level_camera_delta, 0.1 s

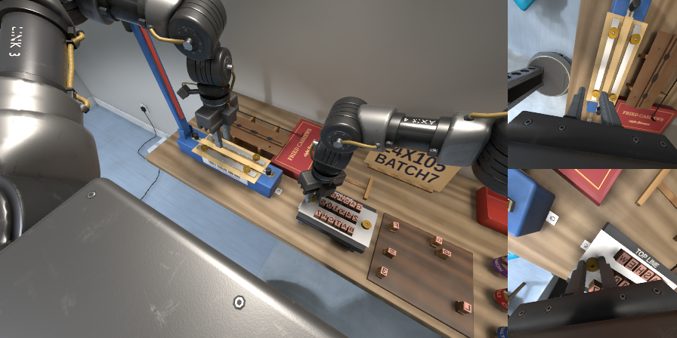R 178 551 311, 0 100 0, 96 0 28, 24. L -88 418 422, 0 100 0, 53 0 85, 27. Base. Camera 627, 0 80 60, 100 0 0

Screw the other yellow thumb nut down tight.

R500500500501563500477 L500500500 B500500500
